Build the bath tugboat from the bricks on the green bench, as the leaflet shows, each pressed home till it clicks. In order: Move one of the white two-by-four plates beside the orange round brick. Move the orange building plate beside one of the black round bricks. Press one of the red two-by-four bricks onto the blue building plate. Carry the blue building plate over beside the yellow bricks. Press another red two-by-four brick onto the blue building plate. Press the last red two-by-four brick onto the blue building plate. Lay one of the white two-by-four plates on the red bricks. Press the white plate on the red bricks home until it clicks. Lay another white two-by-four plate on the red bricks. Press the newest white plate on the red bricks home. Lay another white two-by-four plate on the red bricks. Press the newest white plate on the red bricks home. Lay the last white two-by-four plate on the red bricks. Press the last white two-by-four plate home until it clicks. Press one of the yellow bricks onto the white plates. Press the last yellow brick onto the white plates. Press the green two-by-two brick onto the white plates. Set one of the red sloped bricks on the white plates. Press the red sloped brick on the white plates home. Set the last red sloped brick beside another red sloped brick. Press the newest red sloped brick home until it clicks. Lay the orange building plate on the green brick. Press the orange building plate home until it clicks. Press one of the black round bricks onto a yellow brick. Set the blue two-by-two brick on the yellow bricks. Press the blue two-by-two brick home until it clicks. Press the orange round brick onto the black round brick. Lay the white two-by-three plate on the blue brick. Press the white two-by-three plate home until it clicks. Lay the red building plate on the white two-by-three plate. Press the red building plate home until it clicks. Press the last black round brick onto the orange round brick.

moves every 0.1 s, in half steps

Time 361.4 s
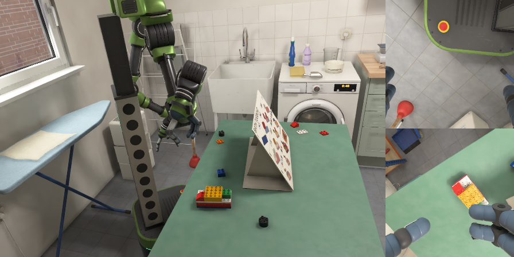C526 R475619468497599486571512569040t500470629i512528630m488528630e470628545 L427751695504600501405504470126t500575645i512426647m488426647e385632683

R497498503500502502500
R499498504
hold
B502502495
B509509482
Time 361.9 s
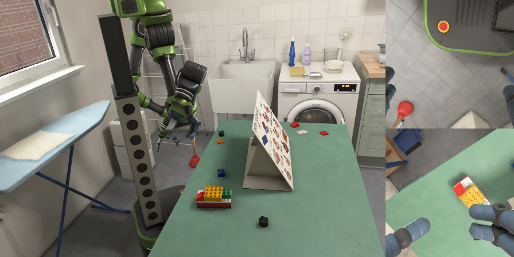C526 R474619468496599486572513568040t500470629i512528630m488528630e470628545 L427751696504600501404504471126t500575645i512426647m488426647e386632683

B518517463
B526525448
B530528440
B530528441
B525524449
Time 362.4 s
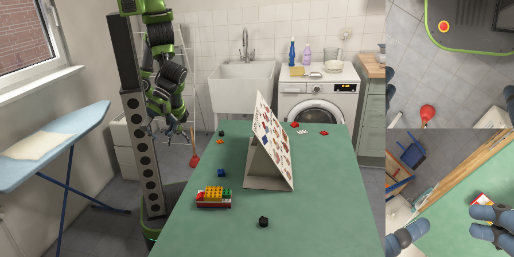C526 R452618478493599486583513554040t500470629i512528630m488528630e462628552 L448752709504600500401504489126t500575645i512426647m488426647e403632702

B517516465
B507507484
hold
hold
hold
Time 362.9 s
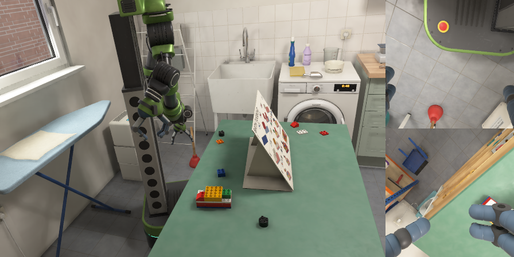C526 R446619478493599487586513550040t500470629i512528630m488528630e459628555 L453751711504600500400504494126t500575645i512426647m488426647e410632709

hold
hold
hold
hold
hold
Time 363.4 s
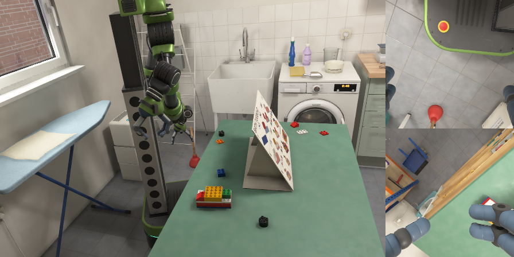C526 R447618479493599487585513550040t500470629i512528630m488528630e460628555 L453751711504600500400504494126t500575645i512426647m488426647e410632709

hold
hold
hold
R508496502500498500500
R544488498498490500500
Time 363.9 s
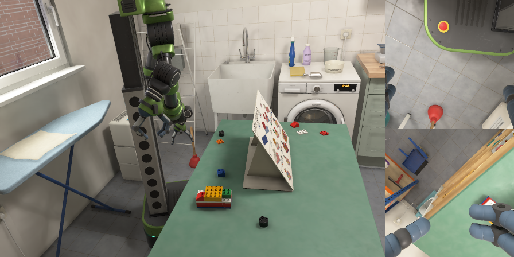C526 R447618479493599487585513551040t500470629i512528630m488528630e460628555 L453751711504600500400504494126t500575645i512426647m488426647e410632709

R588478492496480499500
R629470492494470499500
R651466497494466499500
R661466507494464499500
R661468515495464497500
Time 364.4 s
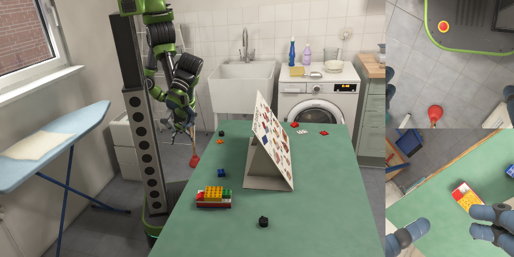C526 R475612478496598482572515568040t500470629i512528630m488528630e470625553 L453751711504600500400504494126t500575645i512426647m488426647e410632709

R660472526497464497500
R657474533497464497500
R656478543497464497500
R654480551497464497500
R652484563499466498500
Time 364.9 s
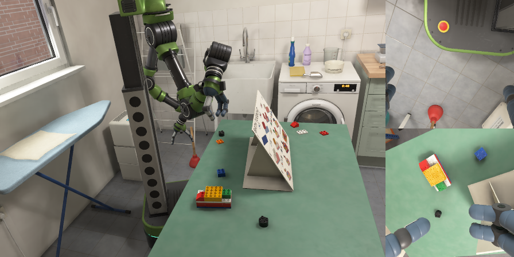C526 R509608486503598480552516584040t500470629i512528630m488528630e484623556 L453751711504600500400504494126t500575645i512426647m488426647e410632709

R648488570499466498500
R644492577500466498500
R641496583500466498500
R635502591500468500500
R631508597502470500500
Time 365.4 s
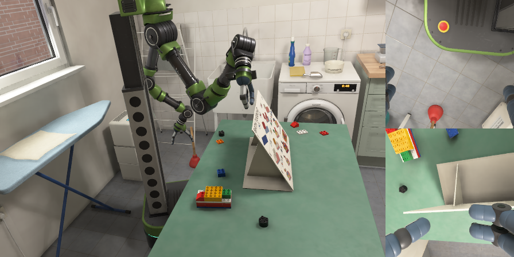C526 R540607503507598481531516594040t500470629i512528630m488528630e497621564 L453751711504600500400504494126t500575645i512426647m488426647e410632709

R625514604501470502500
R622520609501470502500
R615528612501472504500
R611536615501474504500
R604546615501476504500
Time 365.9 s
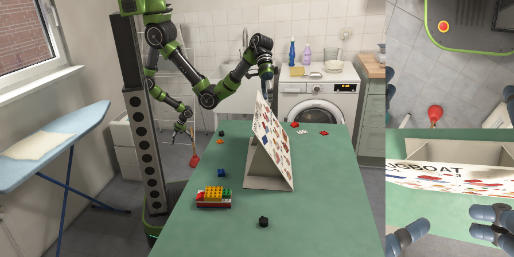C526 R565613526507598483510516598040t500470629i512528630m488528630e506621577 L453751711504600500400504494126t500575645i512426647m488426647e410632709

R600554616501476506500
R596566617500478508500
R592574614498480508500
R587584611498480508500
R583590608496482507500
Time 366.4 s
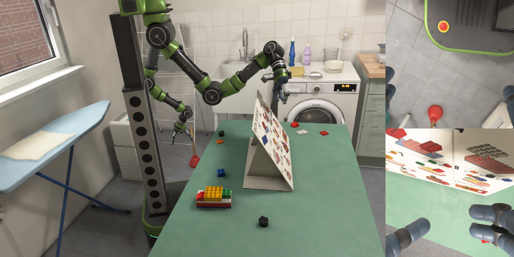C526 R585628550504598483494518598040t500470629i512528630m488528630e510621589 L453751711504600500400504494126t500575645i512426647m488426647e410632709

R580598605494484507500
R576602602492484506500
R575606600493484504500
R573608600493484503500
R571608601494482501500
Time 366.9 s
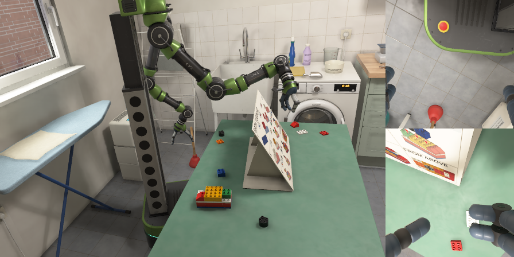C526 R602651571501597477482522596040t500470629i512528630m488528630e513619600 L453751711504600500400504494126t500575645i512426647m488426647e410632709

R568606602496482499500
R567602608497480495500
R563596607499480494500
R550588594502482492500
R535576570501486494500
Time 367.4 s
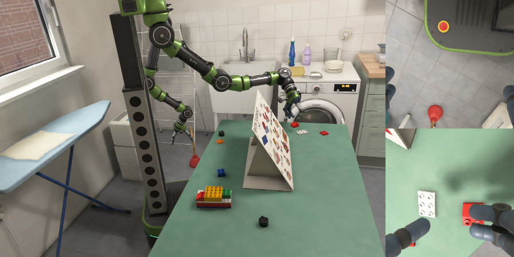C526 R615672593506597476470525592040t500470629i512528630m488528630e521612610 L453751711504600500400504494126t500575645i512426647m488426647e410632709

R517552541
hold
hold
R498498500502500499500
R499498498
